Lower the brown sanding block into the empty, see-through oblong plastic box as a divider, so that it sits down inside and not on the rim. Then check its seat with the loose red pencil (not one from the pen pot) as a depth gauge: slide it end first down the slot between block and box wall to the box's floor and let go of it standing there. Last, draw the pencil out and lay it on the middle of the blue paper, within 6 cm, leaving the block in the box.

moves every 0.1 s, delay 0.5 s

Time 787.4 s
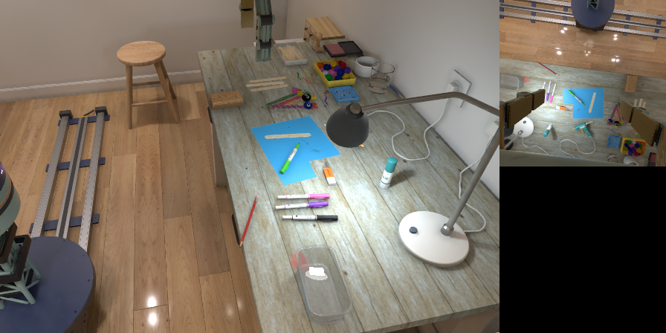C542 R499601467500600500482500598176e400456449

hold
R499502502500501501500
R498505504501503501500
R497510509502506503500
R495515514503509505500
R495522519504513507500
R493526522505515508500
R492526523506516508500
R491527524507517508460
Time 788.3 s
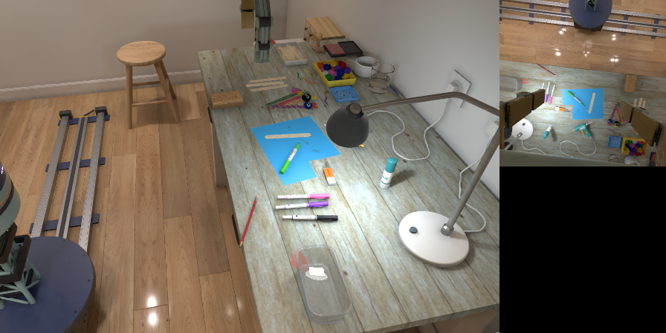C542 R499602468499600501485499599176e400456449

R492527524507517509500
R492527524507516509500
R492527524507516508500
R492527524507517508500
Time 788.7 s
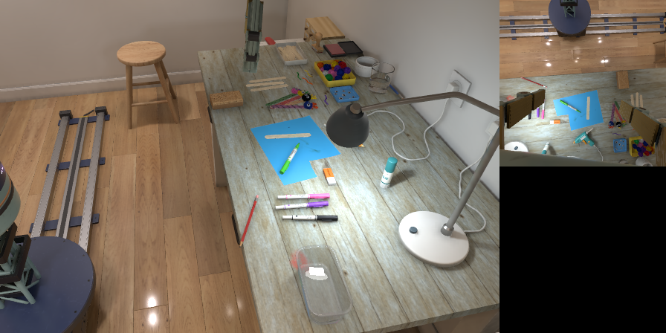C542 R496611477489599507505493600176e407462451

R492527524507517508500
R492528523507517508500
R491527523507517508500
R492527524507517508500
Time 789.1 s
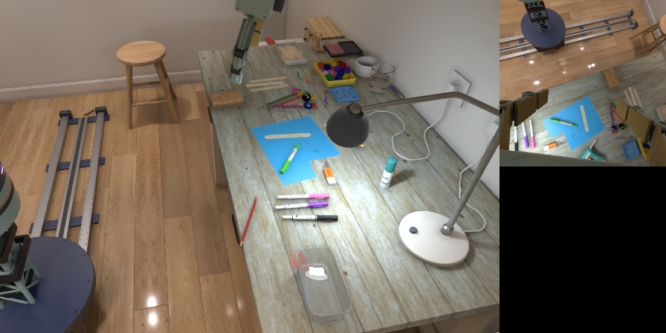C542 R493623487480596519530488594157e415470453

R492527524507517508500
R492526524507517508500
R493527523507517508500
R493527524507517508500
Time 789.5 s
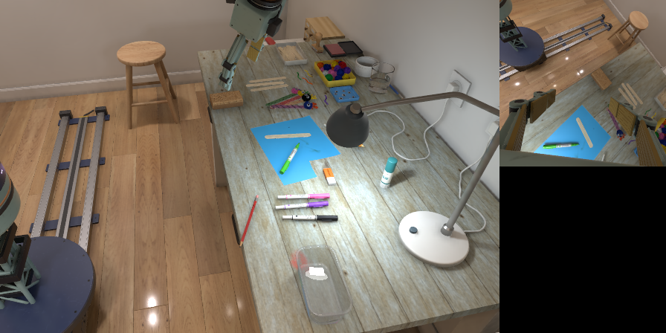C542 R489635497475591532554486583136e422478454

R492527524507517508500
R492527524507518508500
R492527523506517508500
R493526522506517507500
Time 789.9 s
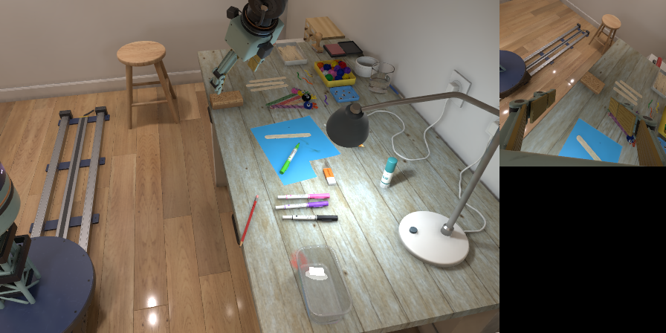C542 R486646508474585546575488565136e429486455

R493524520505514506500
R495522516504511504500
R496521513503508503500
R497519511
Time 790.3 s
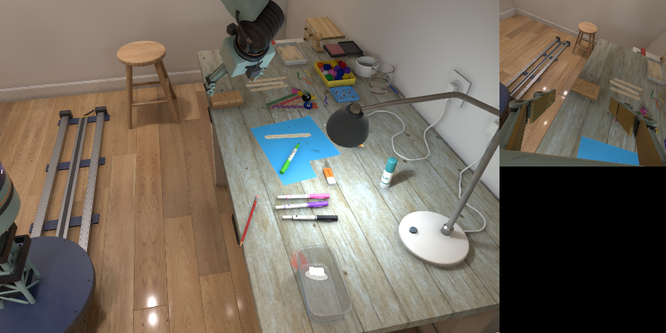C542 R483658518477577559590494544136e435494456

R498516507
R498512505
R499506502
R500502501500501500500
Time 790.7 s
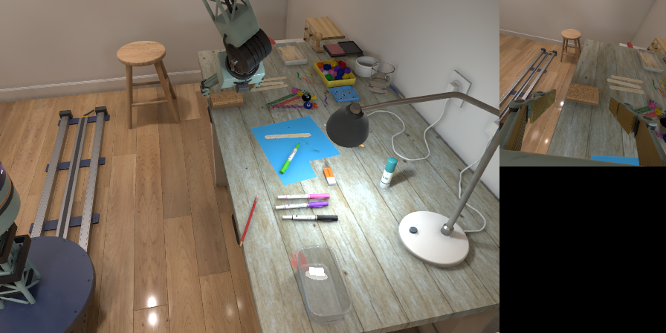C542 R480668527482572567597500526136e439502458

hold
hold
R500501500
R500503501
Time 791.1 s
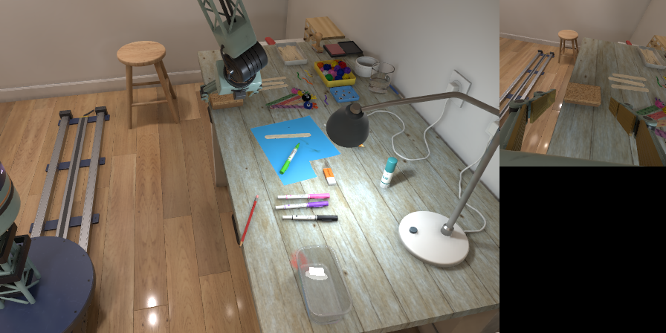C542 R479674529483571568597500524136e442508461

R499505501
R499510503
R500515504
R500518505
R500516504
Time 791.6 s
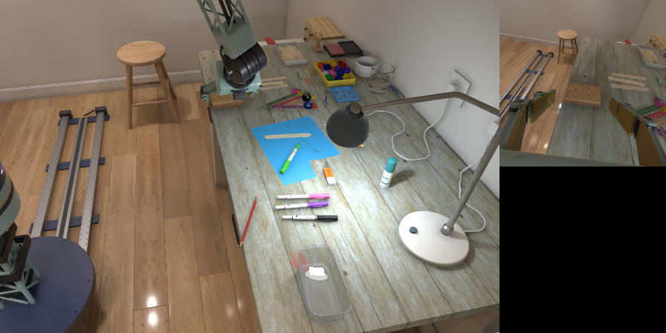C542 R479674530483571568597500523136e442508461

R500512503
R500508502
hold
hold
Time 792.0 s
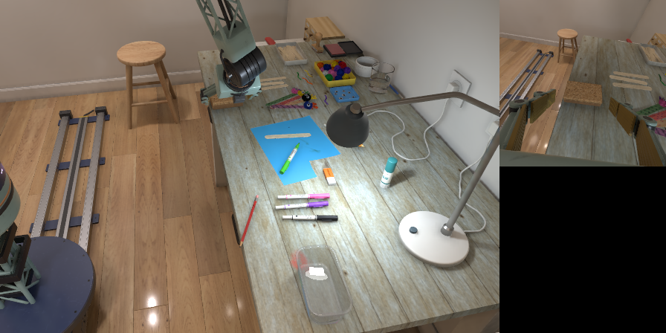C542 R479678531483571568597501524136e444512462

hold
R500500500500500500460
R500500500500500500460
R500500500500500500460
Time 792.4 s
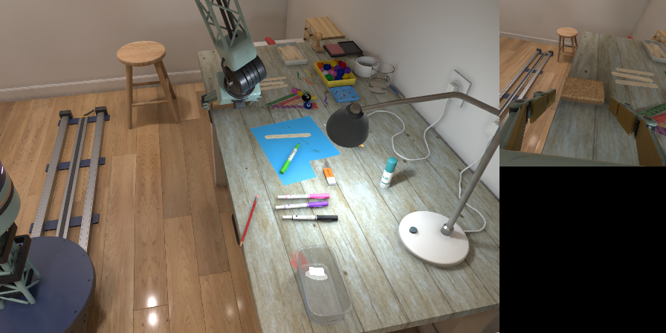C542 R479684532483571569597501524136e446517463

R500500500500500500460
R500500500500500500460
R500500500500500500490
R500500500500500500490
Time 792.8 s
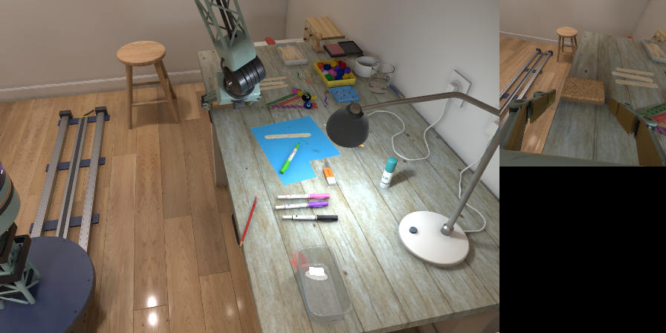C542 R479684532483571568597500523134e446516463

R500500500500500500490
hold
hold
hold
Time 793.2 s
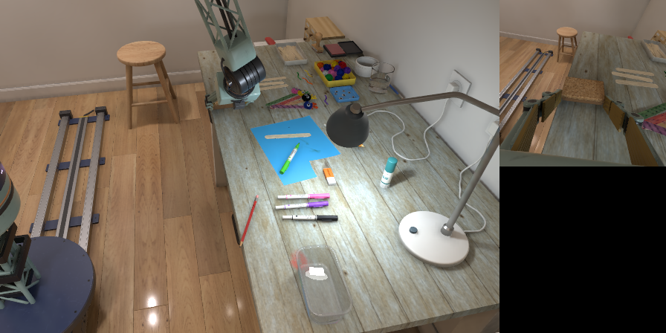C542 R479684532483571569597500523108e446516463

hold
R500495500
R500488500
R500476499
R501467498500499499500
R503466491501499497500
R505471482501498495500
R510479469503498491500
R513486459503498488500
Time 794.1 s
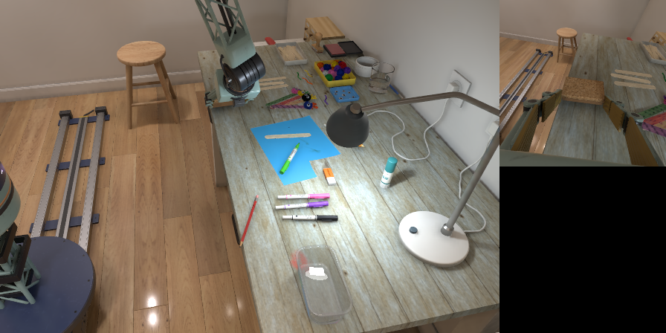C542 R479680532484571569597500523108e445514463

R515489452502498486500
R515490449501497484500
R516490448499497483500
R516490448498497483500
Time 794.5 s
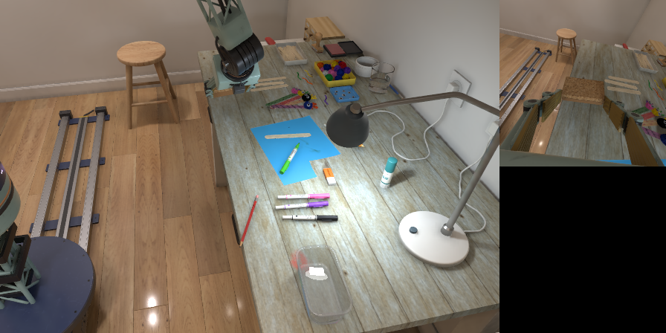C542 R481667527488571569597493525108e439503459

R516490448496497483500
R516490448495497483500
R516491448494497483500
R517491448494497483500
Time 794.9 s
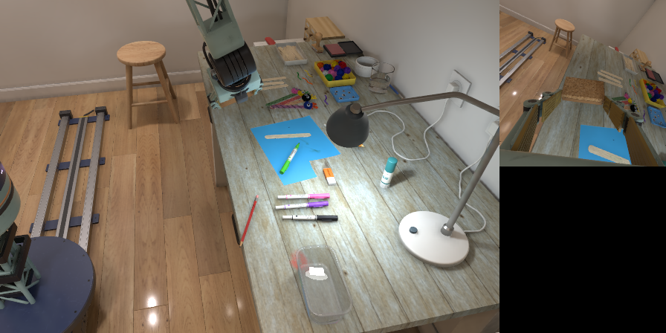C542 R487662506501570571592470527108e437496444

R516491448493497483500
R516492449491497483500
R516493450490497483500
R516492450489496484500
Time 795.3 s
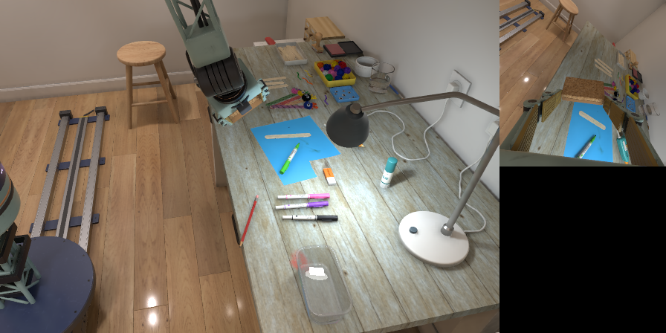C542 R494658484517571568580450533108e434490429

R516493450489496485500
R516494450488496486500
R516495450488496486500
R515495451487496486500
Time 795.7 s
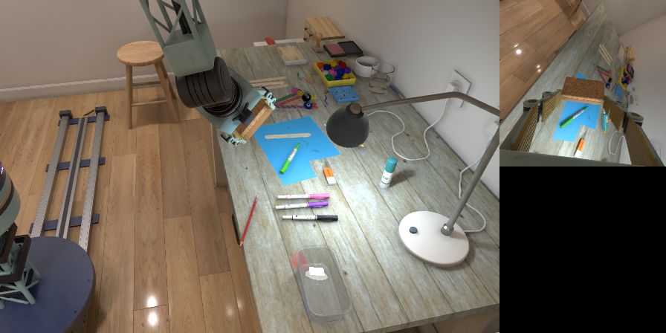C542 R500654461531572562563435543108e430485416

R515496451486496486500
R515496451485496487500
R516497451485496488500
R516497452485496489500
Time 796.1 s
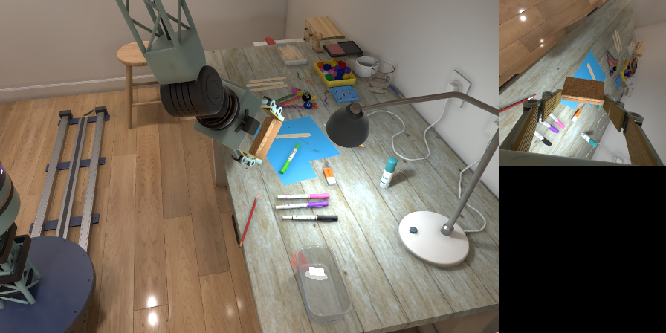C542 R507652440543573554544431558108e425482405

R516498452484496490500
R516499451484496490500
R516500451483495491500
R516501451483495491500
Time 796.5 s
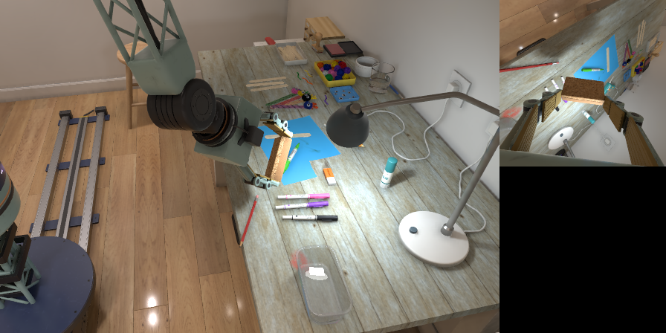C542 R513650419553573543526437574108e422481396

R516501452483495492500
R516502451483495492500
R516504451482495493500
R516504452482495494500
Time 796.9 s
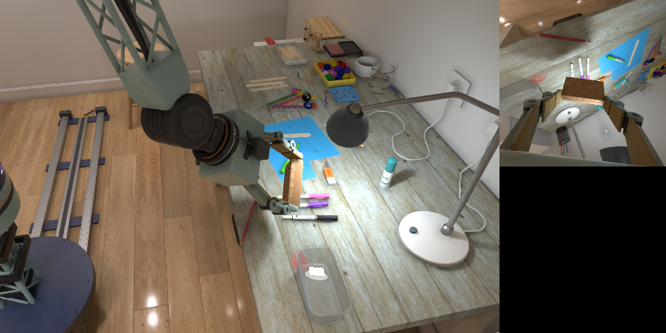C542 R519649398561573532510452587108e420481389

R514505457484496495500
R512504464486497496500
R509503475490498497500
R507502485493499498500
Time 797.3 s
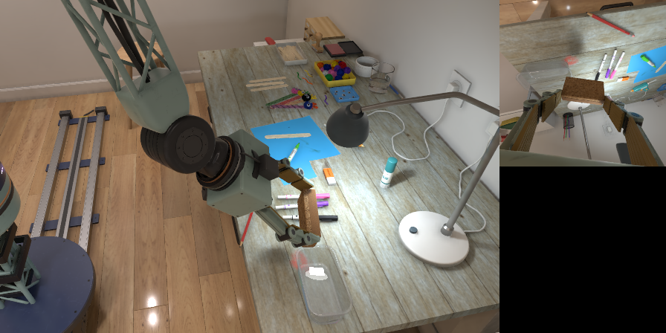C542 R525650377566572521497474597108e419484381

R504501494
R502500499
hold
hold
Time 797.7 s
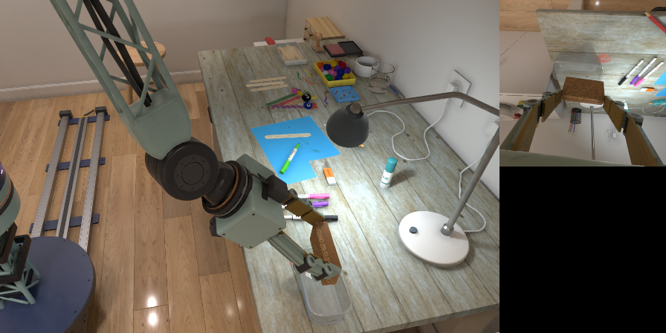C542 R530652359569571511488495599108e420488375

R500504500
R500508500
R500515500
R500520500
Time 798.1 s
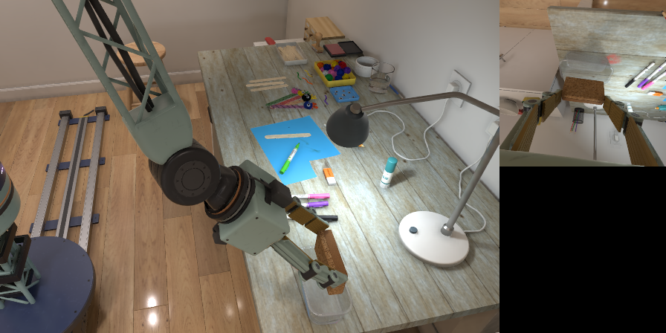C542 R531652357570571508488500599108e421489374

R499527500
R499530500
R500529500
R500524499
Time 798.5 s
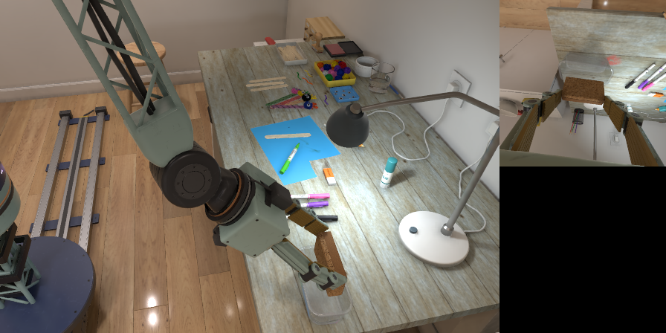C542 R531655357570571509488500599108e421490373

R499516500
R499509500
R499504500
R500502500
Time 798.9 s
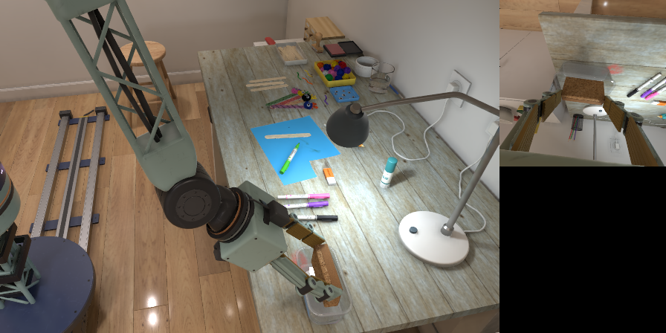C542 R531666357570571509488500599108e426498371

hold
hold
R500500500500500501510
R500500500500500501507
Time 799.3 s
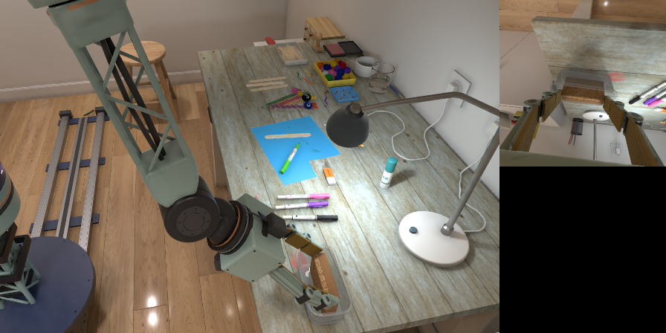C542 R531672356570571509488500599108e429504369

hold
hold
R500497500
R500492500
R500484500
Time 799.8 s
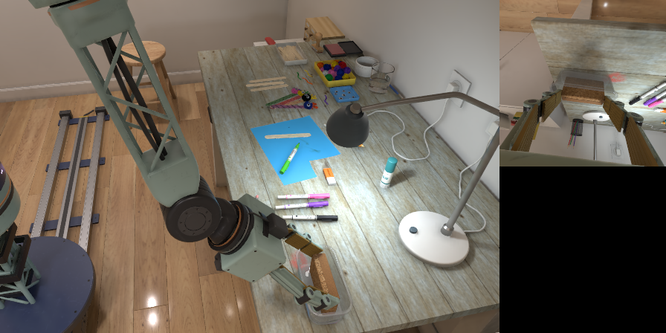C542 R531673356570571509488500599111e429504369

R500475501499499500500
R499473504498497501500
R498478507497494503500
R495486511496491506500
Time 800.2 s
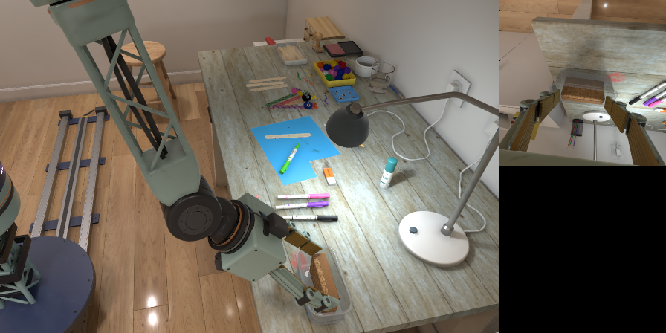C542 R531672356570571509488500599115e429504370

R491491516495488507500
R487494519494486508460
R483498520493485509460
R480500521492485509460
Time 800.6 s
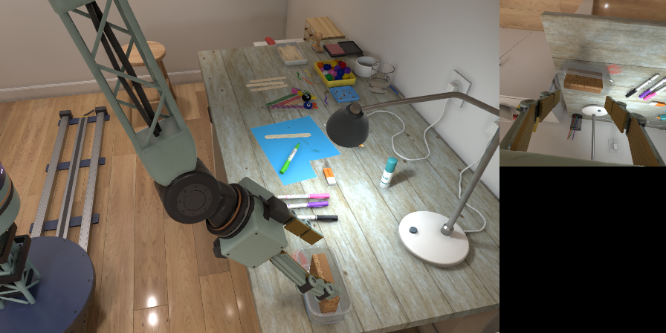C542 R530662358569572509485502599115e425497372

R478502522493484509460
R476505523493484510460
R474507523493485510460
R473507524493485510460
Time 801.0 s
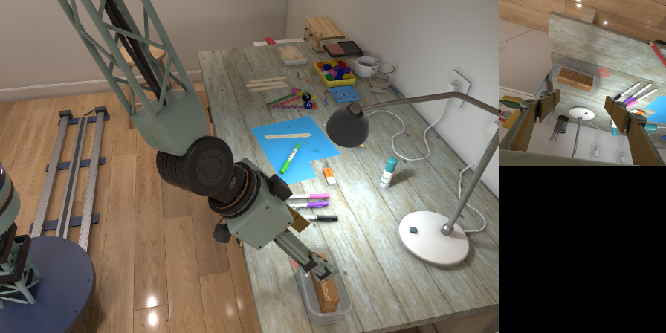C542 R526659364559579514467508594115e422490376

R473509523493484510460
R473510523493484510471
R473511524492484510500
R475511523492485510500
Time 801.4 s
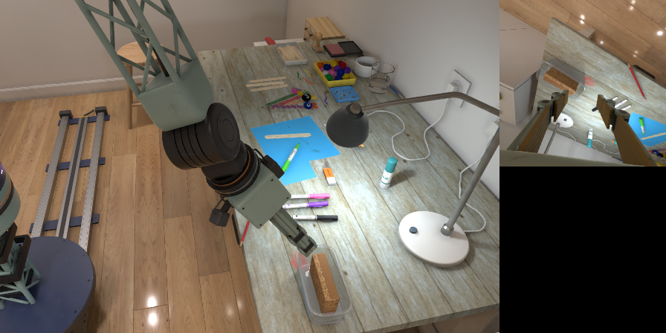C542 R517659373545588516446512583071e421485382

R477512523493485510500
R480511522493485511500
R483510521492484511500
R487509520492485510500
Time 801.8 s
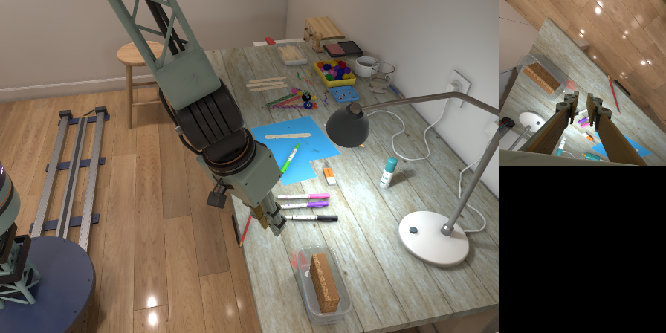C542 R506663383531594515427513567022e421483389

R491509518493486509500
R495510515494488508500
R498513511495491506500
R499517506497494504500
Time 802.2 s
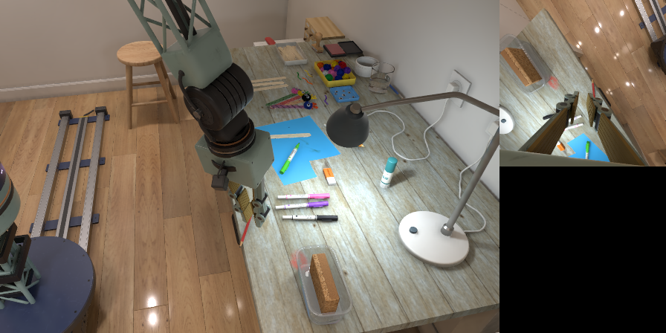C542 R497667392515598510413509548022e424483398

R500521503
R500520501
R499514500500500500500
R500508500
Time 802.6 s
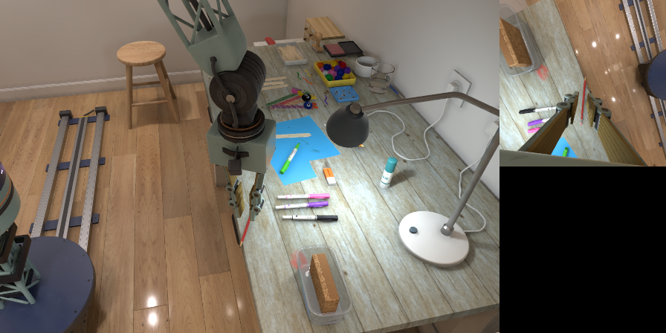C542 R494671399503600502405502530022e429486408

hold
hold
hold
hold
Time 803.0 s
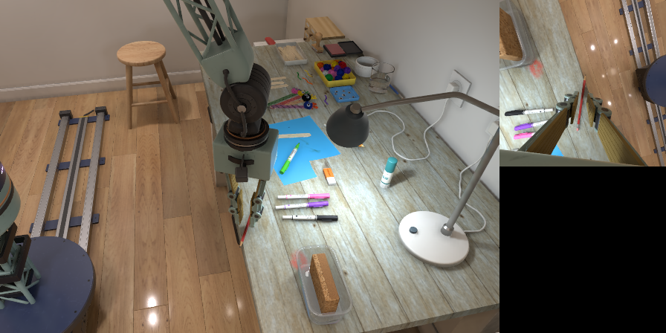C542 R494679400500600500403500526022e434492410

R500502500
R500505500
R500509499
R500511499
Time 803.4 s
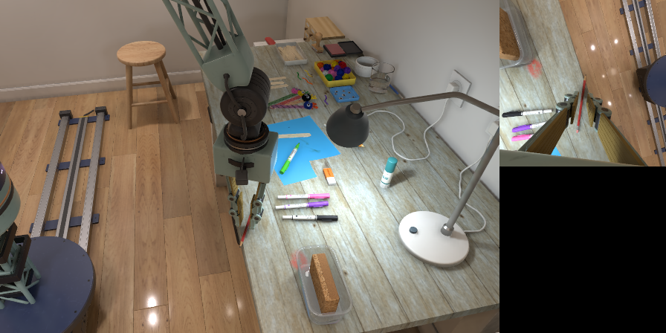C542 R494680400500600500403500526022e435494410

R500510499
R500507500
R500503500
R500502500
hold
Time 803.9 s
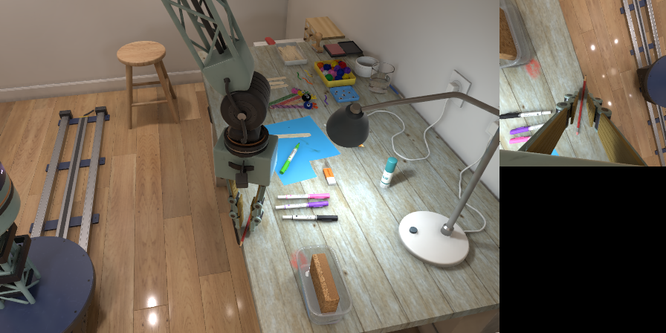C542 R494683400500600500403500526022e436495410

hold
hold
R500500500500500500490
R500500500500500500490
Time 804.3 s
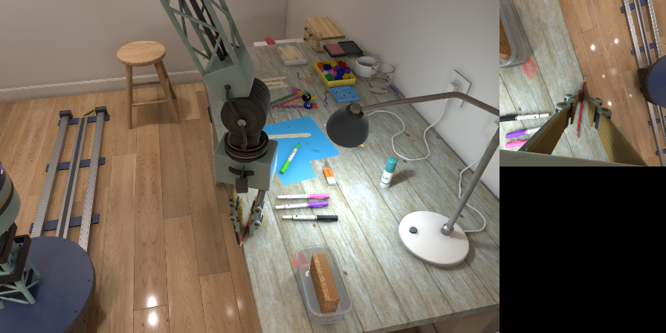C542 R494685400500600500403500526022e437498409

R500500500500500500478
hold
hold
hold
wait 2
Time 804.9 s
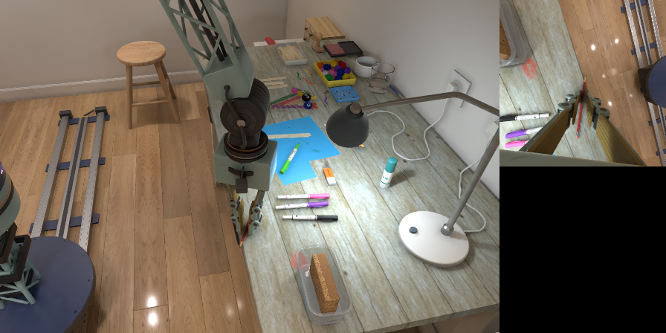C542 R494685400500600500403500526012e437498409

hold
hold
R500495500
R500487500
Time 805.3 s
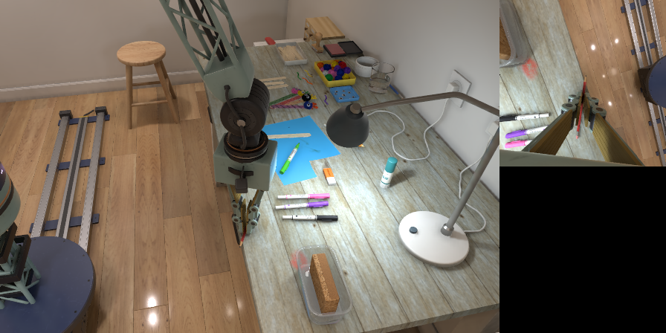C542 R494685400500600500403500526005e437498409

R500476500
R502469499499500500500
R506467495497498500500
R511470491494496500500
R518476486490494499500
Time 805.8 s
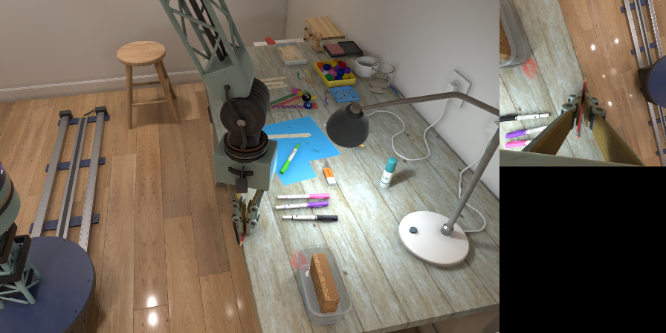C542 R494685400500600500403500526005e437497409

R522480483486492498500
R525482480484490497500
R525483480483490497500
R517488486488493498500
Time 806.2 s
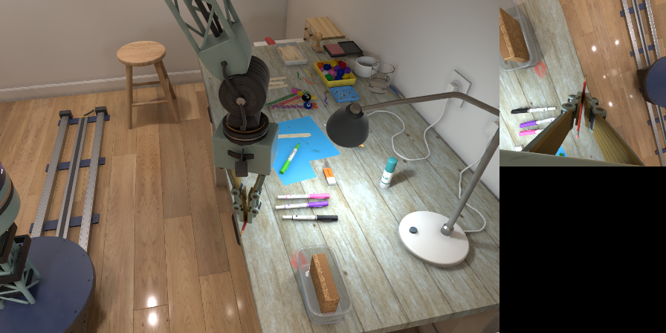C542 R495673399501600498403502525007e432489410

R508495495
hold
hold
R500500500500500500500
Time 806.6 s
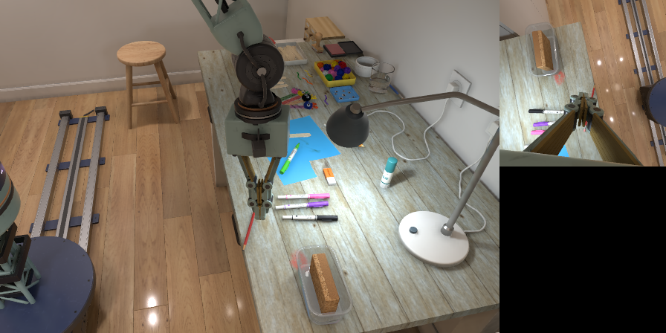C542 R503664392504598483401507513000e430485415

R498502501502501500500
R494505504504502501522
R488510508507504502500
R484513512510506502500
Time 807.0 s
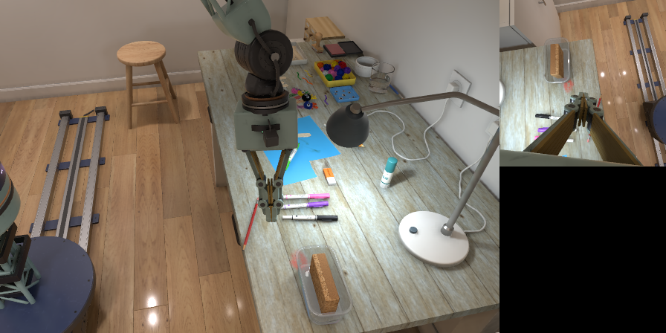C542 R508660389507596473401509506000e430485418

R480517515513507502500
R480518516514507502500
R483521512513507502500
R488522509510505502500
